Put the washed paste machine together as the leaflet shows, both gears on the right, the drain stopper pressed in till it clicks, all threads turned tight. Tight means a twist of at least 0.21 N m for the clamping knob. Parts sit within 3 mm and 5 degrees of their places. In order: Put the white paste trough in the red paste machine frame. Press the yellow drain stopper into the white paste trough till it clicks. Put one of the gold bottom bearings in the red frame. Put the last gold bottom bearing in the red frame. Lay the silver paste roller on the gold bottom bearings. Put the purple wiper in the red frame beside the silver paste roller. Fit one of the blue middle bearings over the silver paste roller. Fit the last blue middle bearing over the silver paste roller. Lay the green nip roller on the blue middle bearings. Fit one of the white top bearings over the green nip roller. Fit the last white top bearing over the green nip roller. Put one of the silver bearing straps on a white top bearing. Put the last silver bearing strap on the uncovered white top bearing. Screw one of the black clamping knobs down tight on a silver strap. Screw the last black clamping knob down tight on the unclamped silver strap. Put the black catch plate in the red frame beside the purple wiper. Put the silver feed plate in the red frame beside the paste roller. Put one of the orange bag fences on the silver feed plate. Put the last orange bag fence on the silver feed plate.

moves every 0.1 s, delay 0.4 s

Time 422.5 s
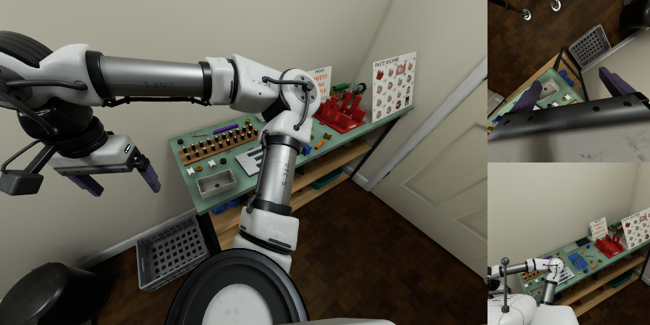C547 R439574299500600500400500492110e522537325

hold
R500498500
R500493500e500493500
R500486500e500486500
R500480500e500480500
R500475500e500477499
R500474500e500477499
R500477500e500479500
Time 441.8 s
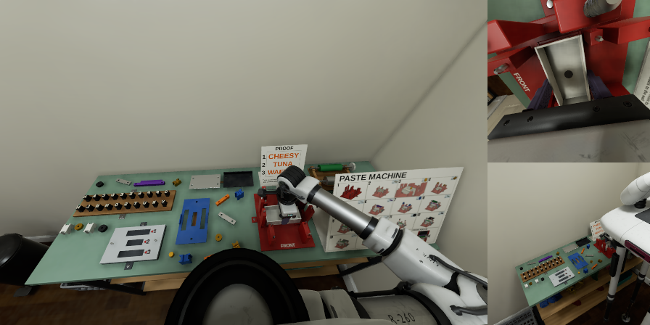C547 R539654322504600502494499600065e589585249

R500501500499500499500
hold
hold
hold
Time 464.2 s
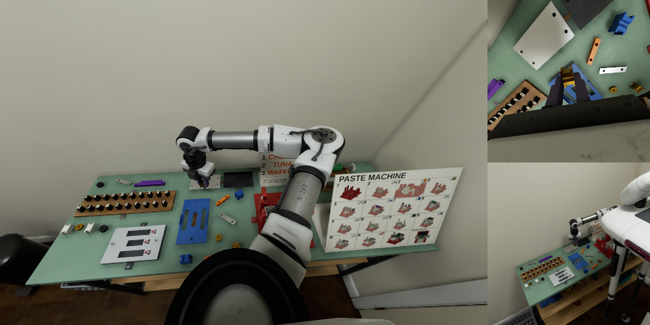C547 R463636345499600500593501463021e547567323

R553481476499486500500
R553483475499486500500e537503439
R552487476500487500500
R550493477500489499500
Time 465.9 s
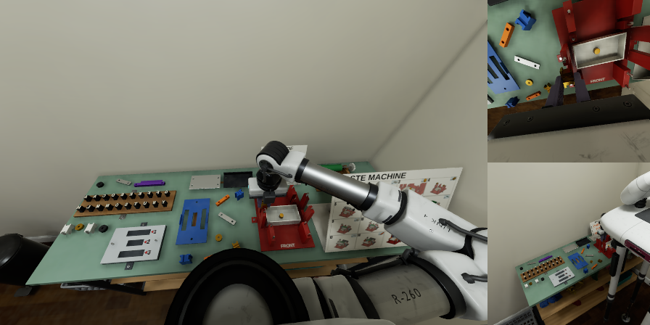C547 R518629319499600499600501506021e588568262

R500505500
R500505500
R500505500
R500504500
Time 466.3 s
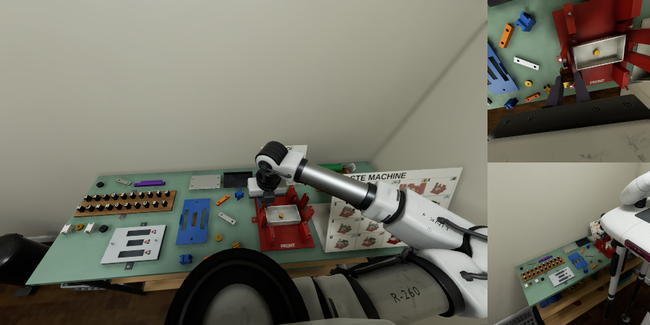C547 R518630320500600500600500507021e588568262

hold
hold
hold
R500504500
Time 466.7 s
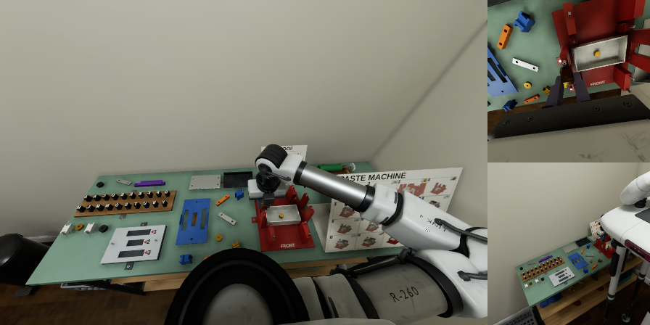C547 R518632320500600501600500507021e588569262

R500509500
R500515500
R500519500
R500521500
R500522500
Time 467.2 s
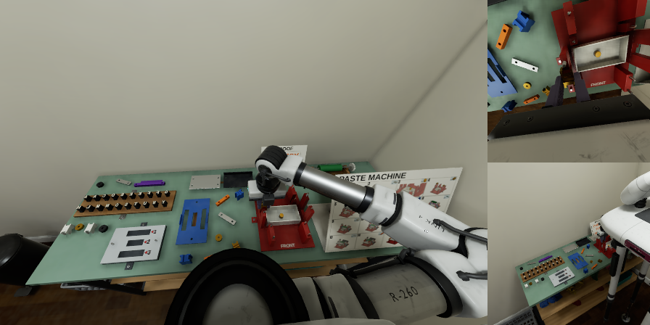C547 R518633320500600501600500507021e588570262

R500522500
R500521500e500514503
R500517500
R500512500
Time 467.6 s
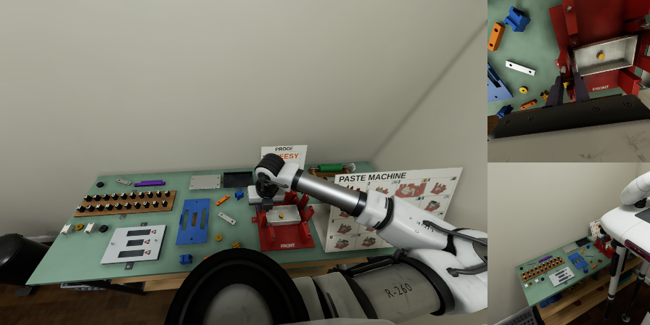C547 R518641320500600501600500507021e588573263

R500507501
R500505500
hold
hold
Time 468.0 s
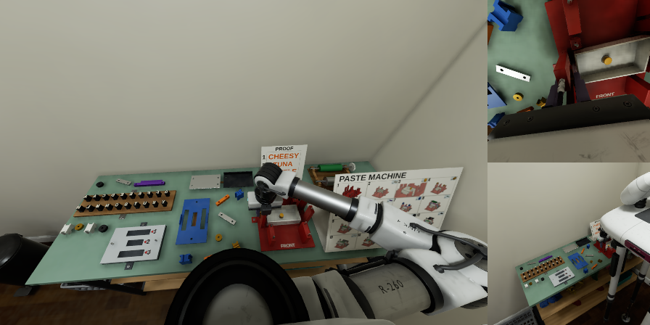C547 R518649320500600501600500507021e588578264

R500500500
hold
hold
hold
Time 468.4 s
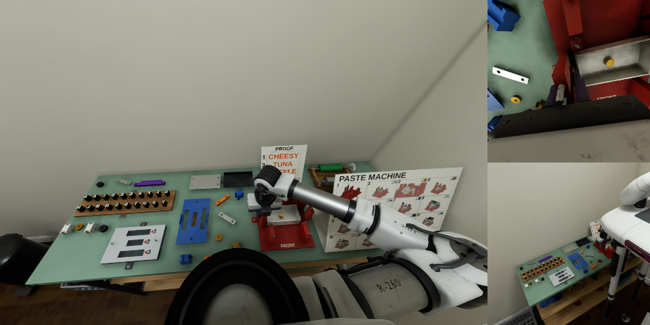C547 R518651320500600501600500507021e588579264

R500500500500500500510
R500500500500500500506
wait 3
Re500514497
Re499528495
Re498537493
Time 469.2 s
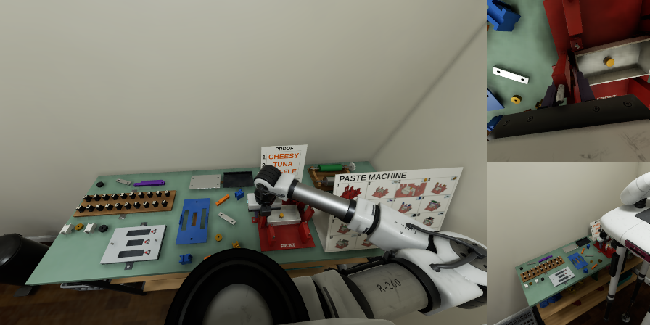C547 R518651320500600501600500507031e588579264

Re496537494
Re494539494
Re492539495
Re490539495
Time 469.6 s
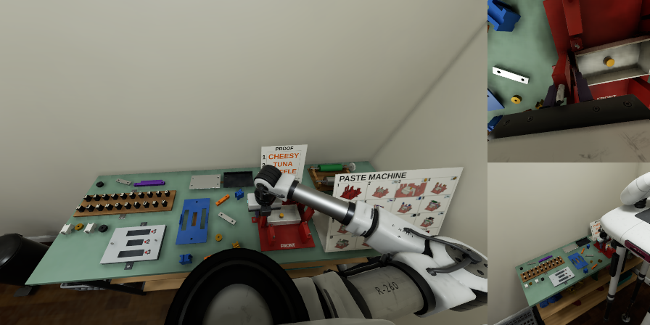C547 R518651320500600501600500507027e588584263

R500498500e491529498
R500488500e498505502
R502476501
R505460503502500500500
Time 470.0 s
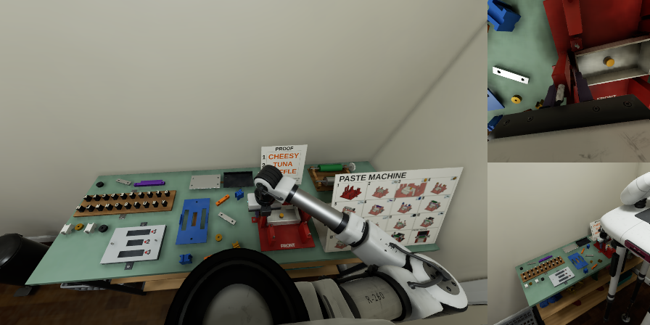C547 R518651320500600501600500507027e586600260

R512452507504500500500
R524454512505500500500
R536463517505501500500
R548474519506501501500e504493474
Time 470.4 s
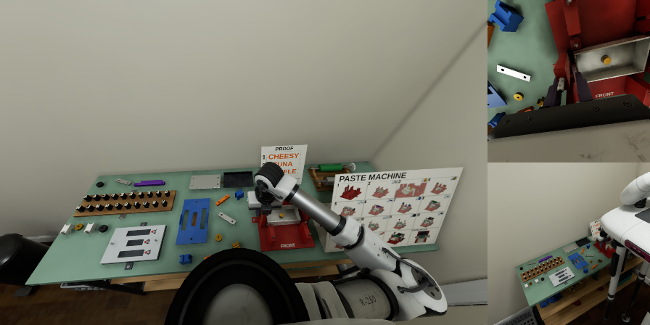C547 R518646320500600501600500507027e584605260

R555484514506500501500e502502466
R556489499506500500500
R552491483506501500500
R544491471506501500500
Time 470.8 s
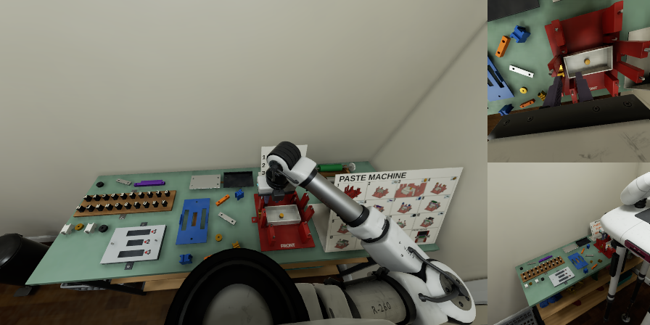C547 R527628325500600508600500507027e587596258

R535493468505500500500
R526495471e489510459
R519499478501500499500e489515476
R511506487e491518487
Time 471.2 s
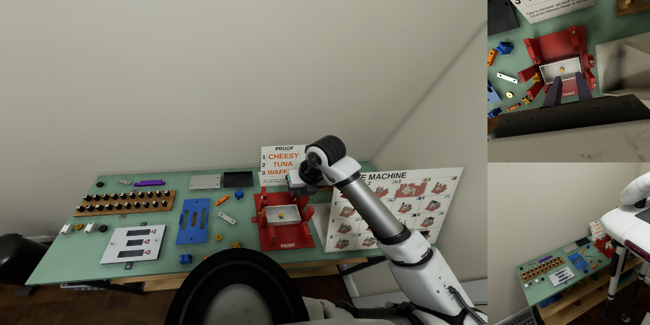C547 R550622325499599516600500506027e587597240

R505513494e491525497
R502518498e489532504
R500517500e489530506
Re494517504
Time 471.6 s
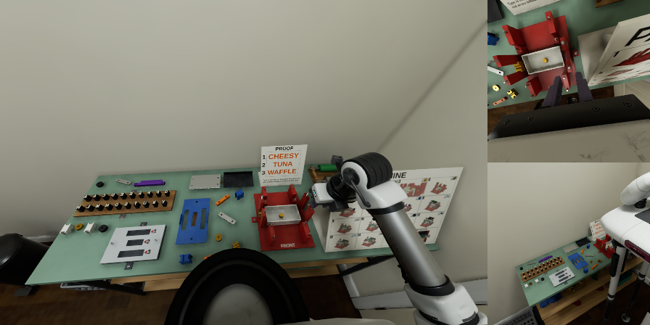C547 R561620313499598521600500506027e582602222

R500503500
hold
R500500500
hold
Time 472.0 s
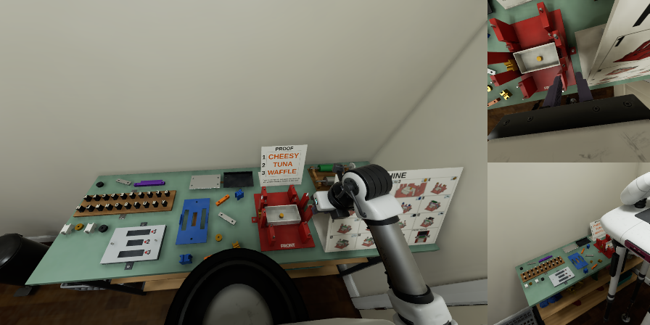C547 R563627311499598521600499506027e578614222

R503500500
R505500501
R506500501
R506500501
R506500500e498505502
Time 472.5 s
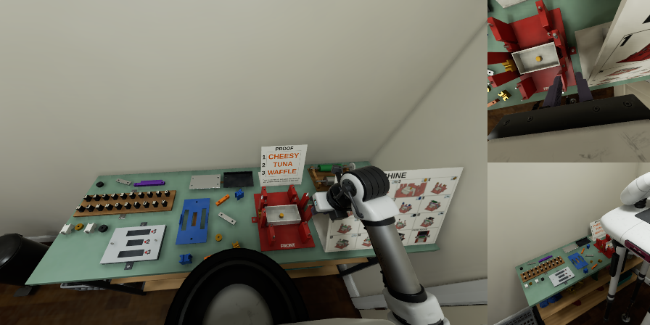C547 R563627312499598521600499506027e578615223

R506500500e497508503
R506500500e498505503
R506500501
R506500501
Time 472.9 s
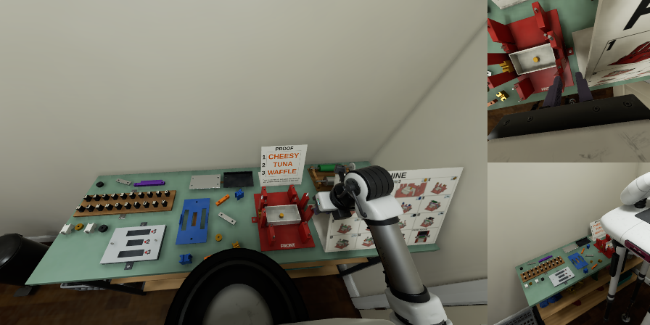C547 R565627312499598521600499506027e578615223

R506500501
R507500500
R507500500
R506500500
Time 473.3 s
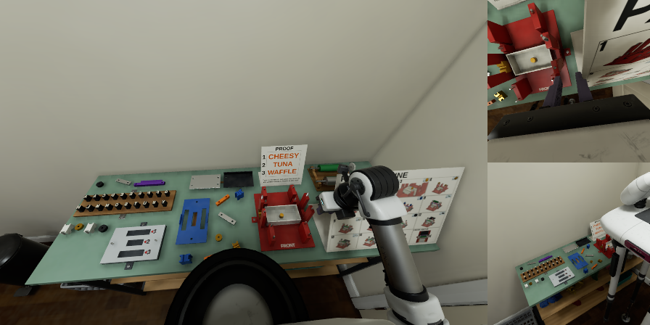C547 R568627312499598521600499506027e577617223

R505500501
hold
R501500500
R498500499
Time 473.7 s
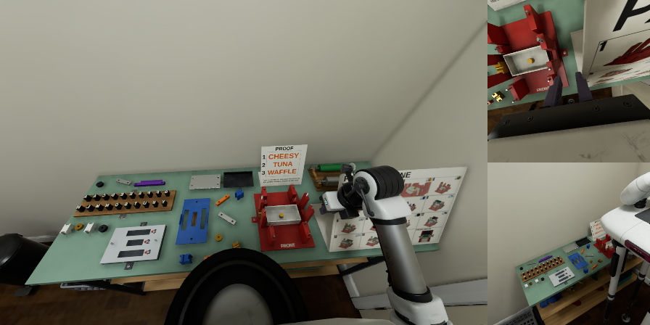C547 R570627312499598521600499506027e577616223

R496500499
hold
hold
hold
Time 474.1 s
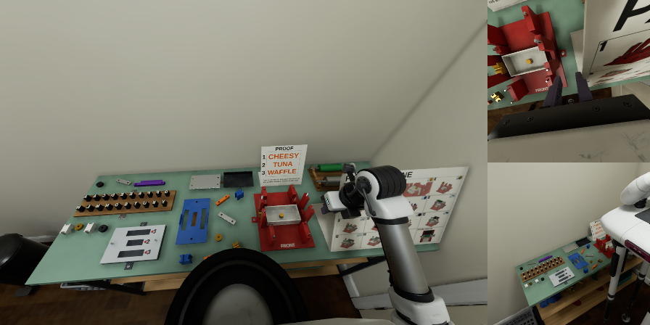C547 R571627312499598521600499506027e577616223

Re498505503
Re495514508
Re494517512
Re495514510
R500500500
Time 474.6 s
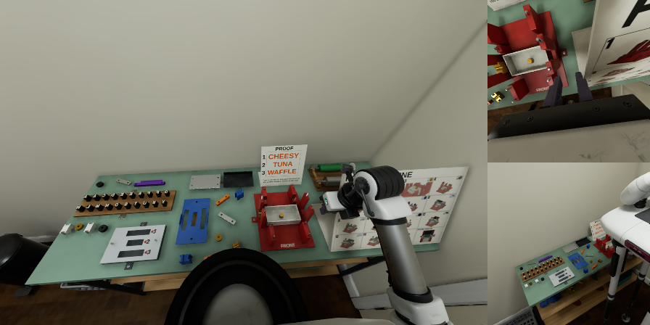C547 R570627312499598521600499506027e577616223

hold
hold
B497500500
B485501500
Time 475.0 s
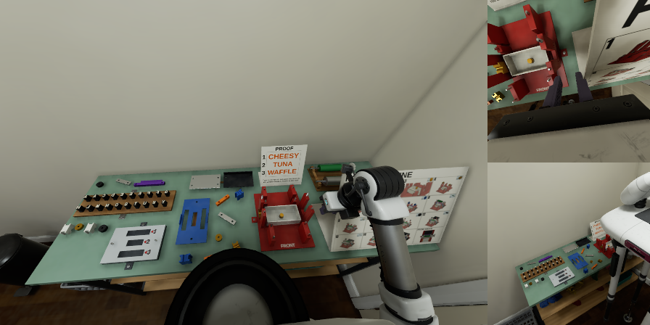C547 R570627312499598521600499506027e575622226

B469502500
B455502500
B448502500
B449502500
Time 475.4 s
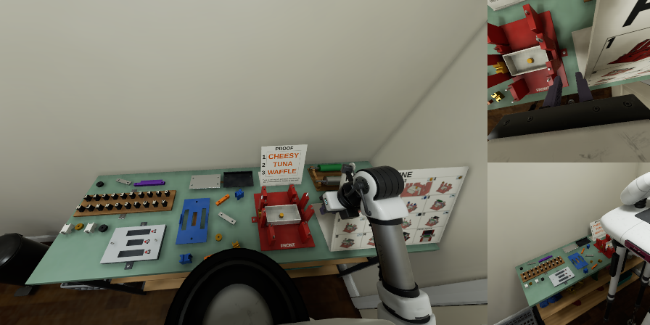C547 R570627312499598521600499506027e575622227

B458502500
B474501500
hold
hold
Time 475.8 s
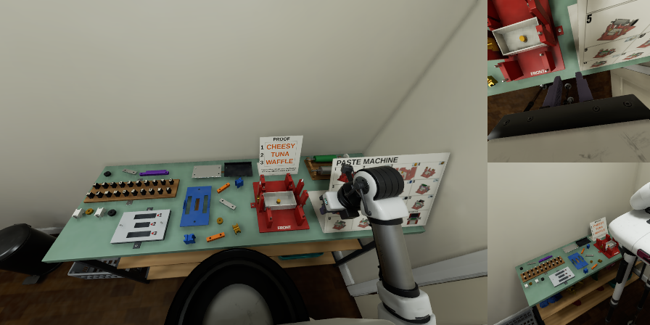C547 R570627312499598521600499506027e575622230

hold
hold
hold
hold
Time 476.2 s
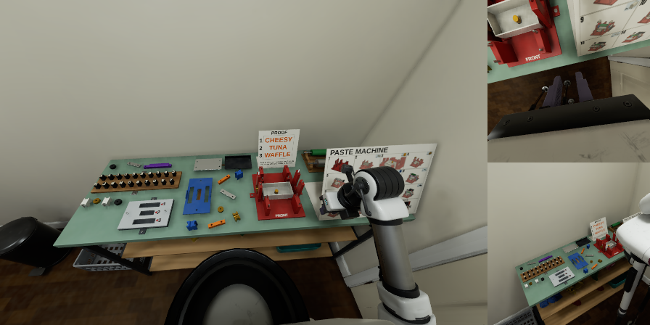C547 R570627312499598521600499506027e575622227

hold
R491502505e504493501
R481503512500499500500e509485503
R469506520498497500500e518469509
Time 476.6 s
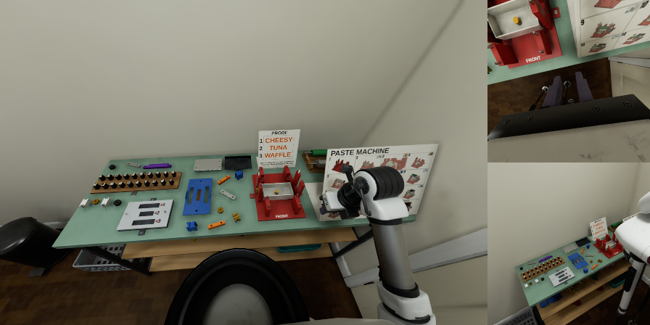C547 R570627312499598521600499506027e575622227

R460508524497495500500e523457516
R452509527496494500500e526446528
R448509527496493500500e521450541
R445510523496492500500e514459549
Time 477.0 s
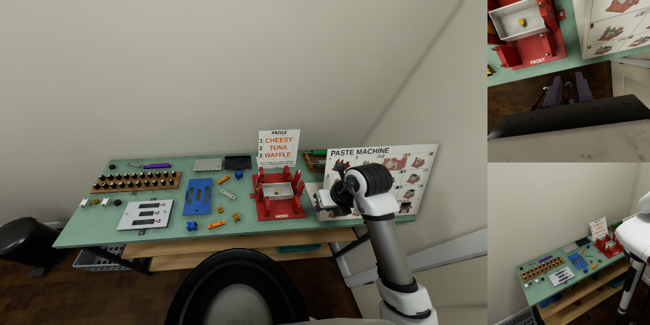C547 R565628315499598521600499507027e577619227

R443511517496492500500e507468553
R442511509495492499500e501484555
R441510502495492499500e495495556
R441510494496492500500e490501552
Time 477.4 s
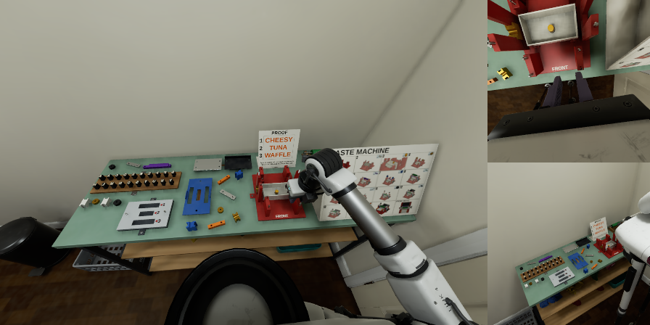C547 R545632326498599514599499516027e586600239

R442510488496492500500e488503549
R445512485496493499500e485505549
R449514485496493499500e481507548
R459517487497495499500e483509538
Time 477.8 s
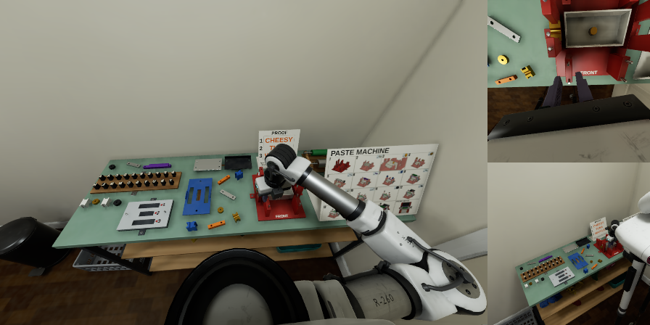C547 R521636329499600507596499527027e587591261

R470519490498497500500e485512526
R483519494
R492517498
R498510500
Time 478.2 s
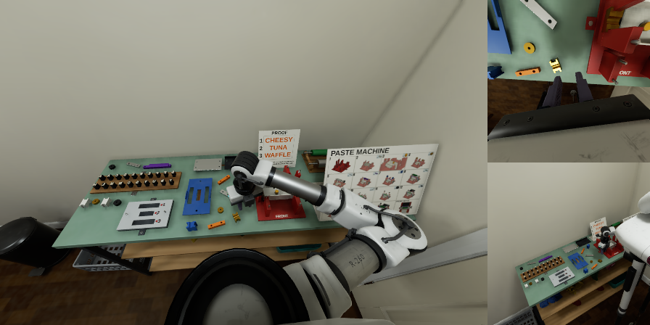C547 R499642323500600501593500537027e581593282

hold
hold
hold
hold
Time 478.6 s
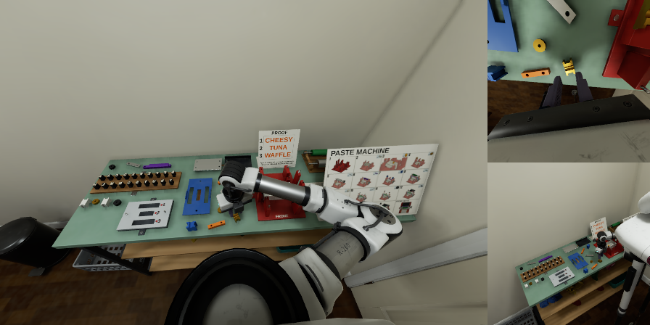C547 R493649321500600500592500539027e577597289

R501505500500499500506
R502511500
R502516500500498500500
R501519500500497500500
R500518500
R500516500500499500500
